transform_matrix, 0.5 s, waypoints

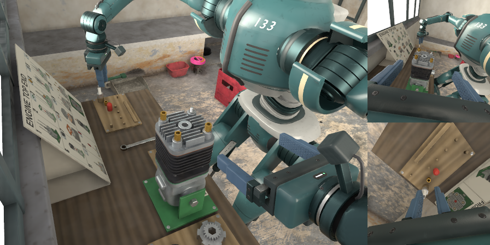R 399 -375 836, -2 -1 -100, 53 85 -2, 26. L 311 304 1072, 1 -97 -26, -100 -1 0, 110. Base. Camera 563 511 1366, -39 -67 -63, -89 45 6
right matrix: -0.846 0.532 -0.021 0.399 0.532 0.846 -0.011 -0.375 0.012 -0.020 -1.000 0.836; gripper: 0.026
left matrix: -0.002 -1.000 0.006 0.311 -0.260 -0.006 -0.966 0.304 0.966 -0.003 -0.260 1.072; gripper: 0.110
base: 0.000 0.000 0.000

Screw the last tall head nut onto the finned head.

right matrix: -0.841 0.540 -0.019 0.399 0.540 0.841 -0.012 -0.376 0.009 -0.020 -1.000 0.817; gripper: 0.023
left matrix: -0.002 -1.000 0.006 0.311 -0.260 -0.005 -0.966 0.304 0.966 -0.004 -0.260 1.072
